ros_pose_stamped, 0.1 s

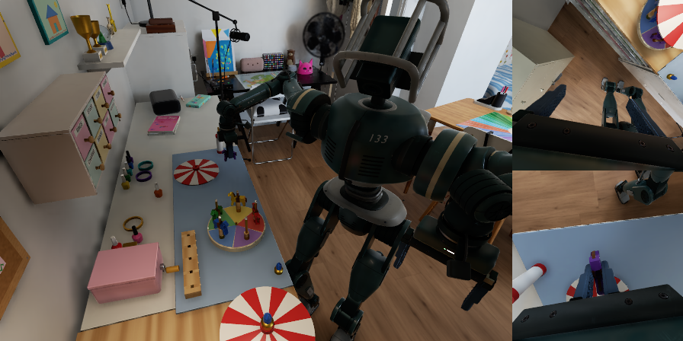R 139 -537 89, -1 0 -100, 40 92 0, 16. L 344 303 268, 0 0 -100, 0 -100 0, 110. Base. Camera 795 296 744, -57 -58 -58, -71 70 -1
right_pose: {position: {x: 0.1392, y: -0.5366, z: 0.0886}, orientation: {x: -0.205, y: -0.979, z: 0.001, w: 0.006}}
right_gripper: {position: 0.0158}
left_pose: {position: {x: 0.3443, y: 0.3033, z: 0.2679}, orientation: {x: -1.000, y: 0.000, z: 0.000, w: 0.000}}
left_gripper: {position: 0.1100}
base: {forward: 0.0000, left: 0.0000, turn_left: 0.000}

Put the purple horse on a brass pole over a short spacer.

right_pose: {position: {x: 0.1653, y: -0.5106, z: 0.1027}, orientation: {x: -0.056, y: -0.998, z: 0.000, w: 0.006}}
right_gripper: {position: 0.0000}
left_pose: {position: {x: 0.3441, y: 0.3032, z: 0.2679}, orientation: {x: -1.000, y: 0.000, z: 0.000, w: 0.000}}
